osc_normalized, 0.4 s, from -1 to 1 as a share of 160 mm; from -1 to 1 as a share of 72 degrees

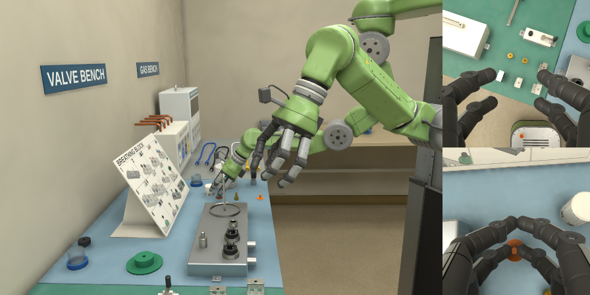R 533 -467 908, 54 -21 -82, -37 -93 0, 0, tips 19 -5 146, 18 8 146, -18 8 147, -18 -13 147. L 572 196 1200, 49 0 -87, 0 -100 0, 44, tips 18 30 146, 18 -30 147, -18 -30 147, -18 30 147. Base. Camera 797 769 1407, -22 -94 -25, -97 24 -3

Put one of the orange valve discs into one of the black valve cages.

[0.336, 0.272, 0.259, 0.001, 0.001, 0.039, 1.00, 0.000, 0.000, 0.000, 0.000, 0.000, 0.000, 0.000, 0.000, 0.000, 0.000, 0.000, 0.000, 0.000, 0.000, 0.000, 0.000, 0.000, 0.000, 0.31, 0.000, 0.000, 0.000, 0.000, 0.000, 0.000, 0.000, 0.000, 0.000, 0.000, 0.000, 0.000, 0.000, 0.000, 0.000]
